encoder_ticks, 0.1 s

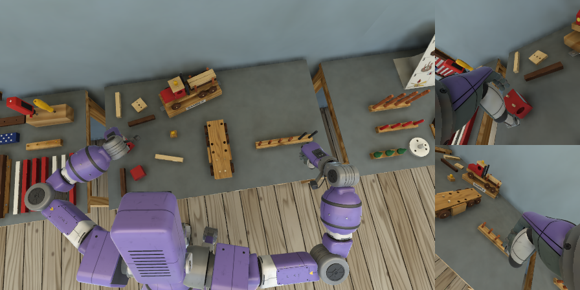R joints 85 81 -37 93 99 -77 -19, 486 -425 237, 0 0 -100, 88 48 0, 0, tips 21 44 80, 17 48 125, 6 44 74, -10 40 66. L joints 100 70 -76 120 49 -98 91, 477 347 117, -7 3 -100, -70 -72 2, 73, tips 15 -3 125, 24 -91 126, 6 -91 125, -10 -40 66. Torso joints 427. Base. Camera 253 -126 1181, 24 4 -97, 15 -99 0
3012,2975,1626,3103,3169,1174,1829,0,21,44,80,17,48,125,6,44,74,-10,40,66,3184,2840,1186,3410,2606,935,3081,73,15,-3,125,24,-91,126,6,-91,125,-10,-40,66,427,0,0,2048

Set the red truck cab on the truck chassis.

3012,2975,1626,3104,3169,1174,1829,0,21,44,81,17,48,125,6,44,74,-10,40,66,3173,2839,1198,3392,2594,907,3170,73,15,-3,124,24,-91,125,6,-91,125,-10,-40,66,427,0,0,2048
